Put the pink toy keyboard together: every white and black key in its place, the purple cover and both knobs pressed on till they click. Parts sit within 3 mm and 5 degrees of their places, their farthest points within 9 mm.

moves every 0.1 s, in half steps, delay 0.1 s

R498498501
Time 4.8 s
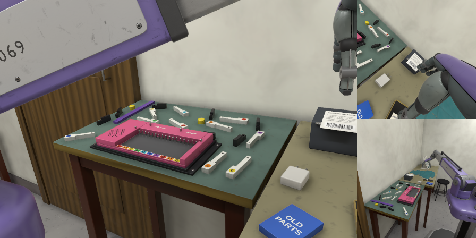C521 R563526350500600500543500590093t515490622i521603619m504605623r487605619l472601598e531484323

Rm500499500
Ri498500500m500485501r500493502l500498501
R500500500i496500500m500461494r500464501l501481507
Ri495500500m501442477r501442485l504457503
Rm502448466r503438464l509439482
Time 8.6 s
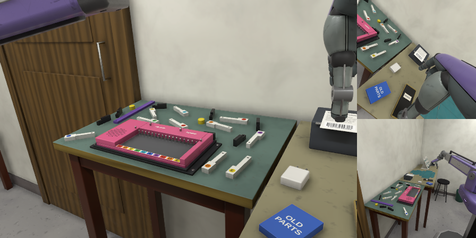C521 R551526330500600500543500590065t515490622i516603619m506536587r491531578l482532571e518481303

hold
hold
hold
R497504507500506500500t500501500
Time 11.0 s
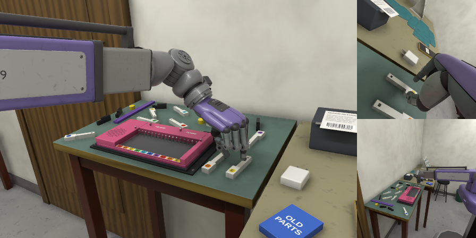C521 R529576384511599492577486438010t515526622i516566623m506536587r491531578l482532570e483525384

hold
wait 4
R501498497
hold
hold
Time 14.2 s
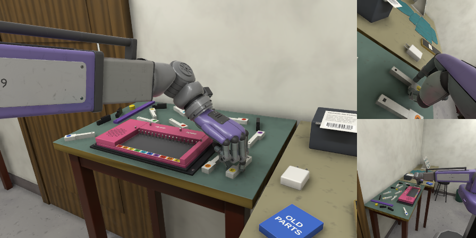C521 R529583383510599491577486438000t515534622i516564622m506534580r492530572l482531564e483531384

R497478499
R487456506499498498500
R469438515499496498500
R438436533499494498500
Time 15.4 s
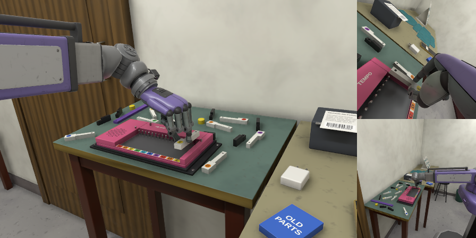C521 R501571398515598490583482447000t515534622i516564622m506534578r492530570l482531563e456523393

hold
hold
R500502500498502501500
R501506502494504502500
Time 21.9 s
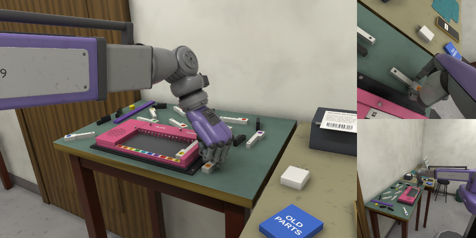C521 R517582389483598514576522439001t515533622i515564622m506534579r492529571l483531563e484523379

R482452509500498500500
R461434520500494500500
R433436536499490498500
R414454548499488498500
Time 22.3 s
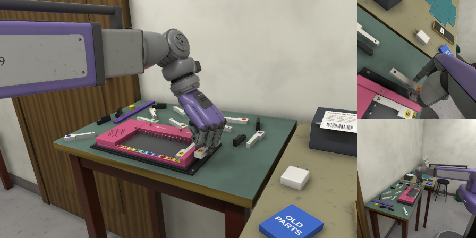C521 R512572392483598513578521441001t515533622i515564622m507533578r492529571l483531563e481516380

R417484545499490498500
R440510533499492498500
R469520518
R487518506
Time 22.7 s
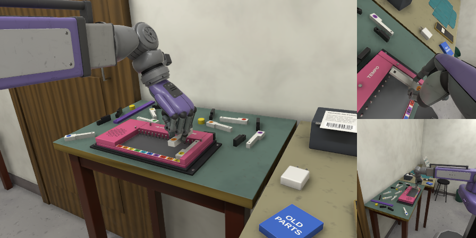C521 R497570400484598511582519446001t515533622i515564622m507533578r492529571l483531563e467513386

hold
hold
R502500499501500502500
hold
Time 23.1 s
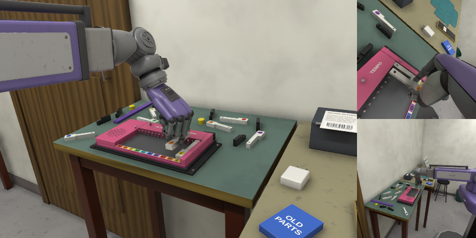C521 R496572401484598511582519446001t515533622i515564622m507533578r492529571l483531563e465515386

hold
R503500498495502508500
R506504501494502513500
R506506501495502510500
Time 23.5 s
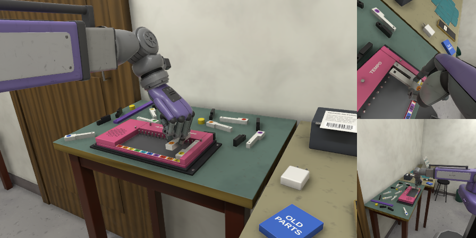C521 R497572401480598509581522445001t515533622i515564622m507533578r492529571l483531563e466515387

R504508500
R502506499
R502506499
R502504499500496500500
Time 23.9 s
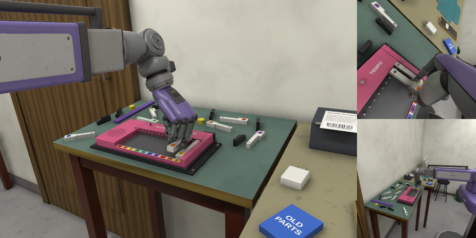C521 R497574401477597508580523444001t515533622i515564622m507533578r492529571l483531563e470516389

R503502498500494500500
R501500497500494500500
hold
hold
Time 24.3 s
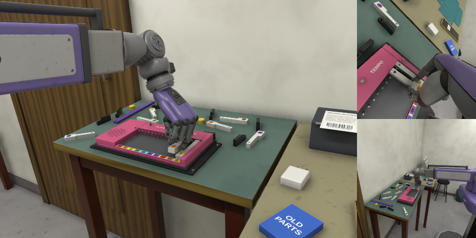C521 R498575401477597507582523447001t515533622i515564622m507533578r492529571l483531563e470517388

hold
Rt500496500i500501500r500500498
hold
R502498499t500495501
Rt500495500i500501500
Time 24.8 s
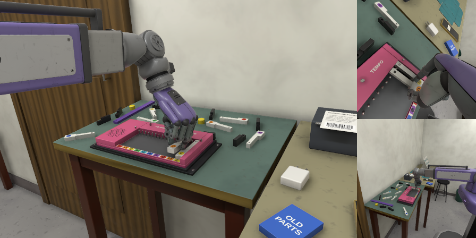C521 R498575401477597507582523447003t515530622i516564622m507533578r492529571l483531563e469517388

Rt499496500
Rt499497500i501501500
Rt499496500
Ri501501500
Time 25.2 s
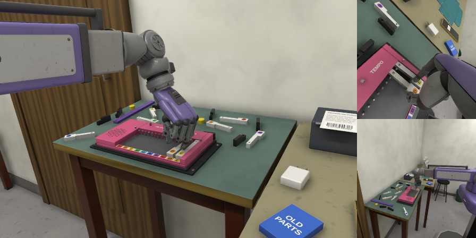C521 R498575401477597507582523447009t514526622i516565622m507533578r492529571l483531563e470516388

Ri500502501
Ri501502501
hold
hold
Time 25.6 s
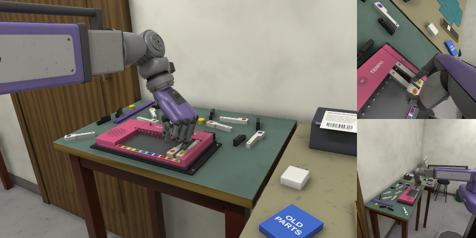C521 R498575401477597507582523447012t514523622i517566623m506533578r492529571l483531563e470516388

hold
R500490507499494498500t501503500i498503500m500503508r499502507l500502507
R500478522500486496500i498504500
R499462555498466489500i497502500m500503508
R502458584496446483500i499500500
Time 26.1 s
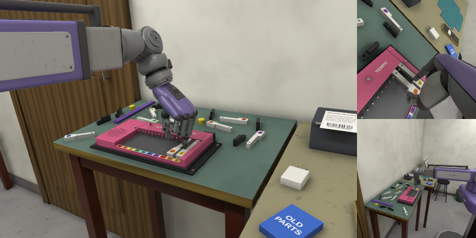C521 R498572404479598505586521453012t514525622i516569623m506536585r491531577l482532568e469515390

R499470607497432476500l500500502
R500486616500426474500
R500504619504424473500
R500518619507422474500
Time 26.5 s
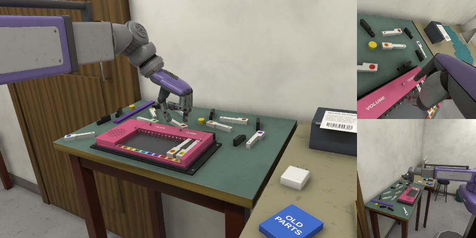C521 R498567425494600496600505497012t514526622i515569623m506537587r491532578l482532570e462513401

R499536610511426476500
R501546594513434480500
R501540568512452485500
R500524538509474492500
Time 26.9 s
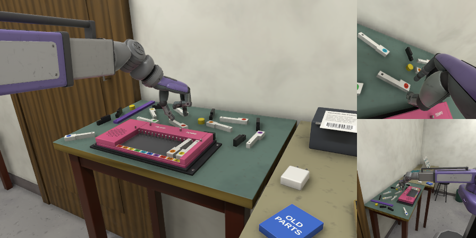C521 R499574447510599503589489544012t514526622i515569623m506537587r491532578l482532570e459522407

R499510513505488497500
hold
hold
hold
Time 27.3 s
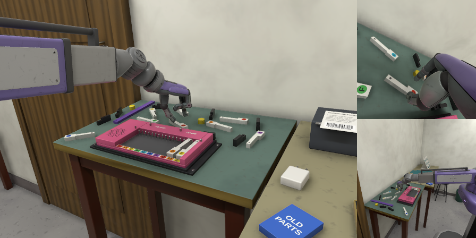C521 R498576450512599507585486551012t514526622i515569623m506537587r491532578l482532570e459526407

R503514498501502502500
R505528497
R503532498501502502500
R502524499
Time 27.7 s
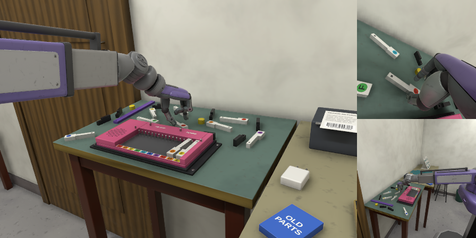C521 R499580450512599507585487550012t514526622i515569623m506537587r491532578l482532570e460528407

R502514499
R501504497
Rt501500500
hold
hold
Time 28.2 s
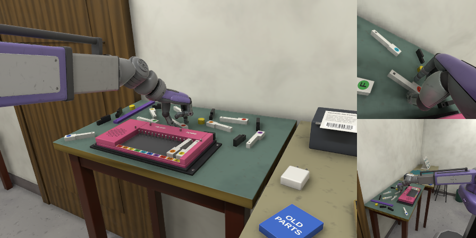C521 R499583450511599507586487550012t515526622i515569623m506537587r491532578l482532570e460531408

Rt500504500i500495499
Rt500505500i501493499
Ri501495499
Rt500505500i500499500
Rt500504500i500502500
Rt500501500i499505501
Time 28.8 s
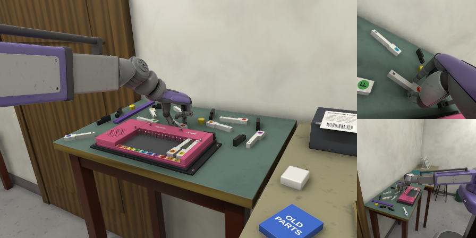C521 R499583450511599507586487550005t515530622i516563622m506537587r491532578l482532570e460531408

Rt500503499i500499500m500499498r500499497l501500499
Rt500504498m500498496r500499496l501500497
Rt500505498i500496499m500498496l501499496
Rt500505499i500496500m500498496r500499496l501499496
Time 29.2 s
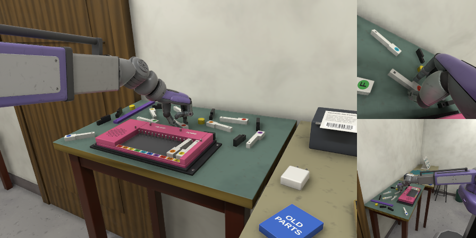C521 R499583450511599507586487550002t515533622i515566623m506536585r491531577l482532569e460531408

Rm500498496r500499496l501500497
Rm500499496r500499496l501500497
Rm500499497r500499496
Rt501505499i501495499m500500497r500500496
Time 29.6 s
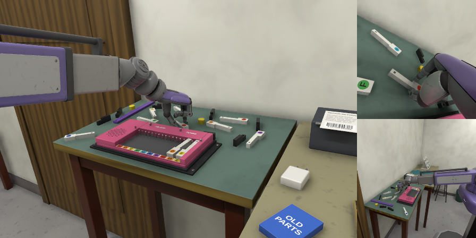C521 R499583450511599507586487550000t515534622i515565623m507533580r491530573l483531564e460531407

R501490497
R500478496502502499500
R498454485502508499500
R495436470500520500500
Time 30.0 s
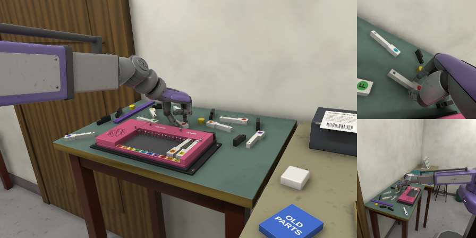C521 R499581450512599507586486549000t515534622i516565622m507534578r491530570l483531562e460530407

R490432443500540500500
R485442417500558500500
R483464399500570500500
R483484392498576501500
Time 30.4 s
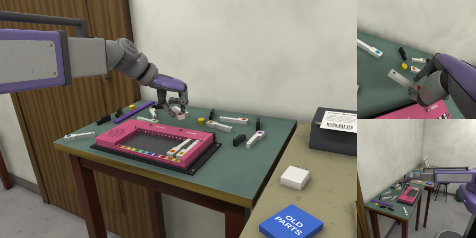C521 R497569440513599505595486527000t515534622i516565622m507534577r492530570l483531562e454520403

R482498390498576501500
R482504390497578499500
R483514399497572499500
R485526410498564501500
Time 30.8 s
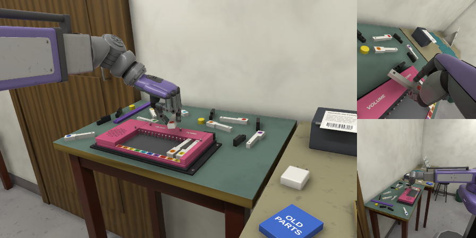C521 R494567418513599498596487475000t515534622i516565622m507534577r492530570l483531562e449518399

R491526437498544501500
R496520464497526502500
R499510484
hold
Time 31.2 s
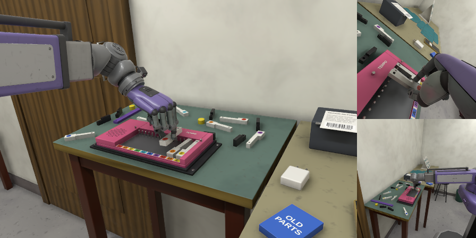C521 R492572404512599494583487446000t515534622i516565622m507534577r492530570l483531562e450522397

hold
hold
R498504501500510504500
R498508504501518509500
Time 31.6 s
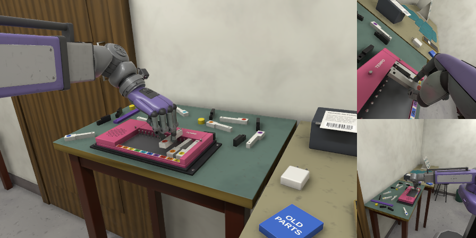C521 R492572404511599493582487444000t515534622i516565622m507534577r492530570l483531562e451522397

R499508503501514509500
R503508501
R502508499
R503508498500498500500
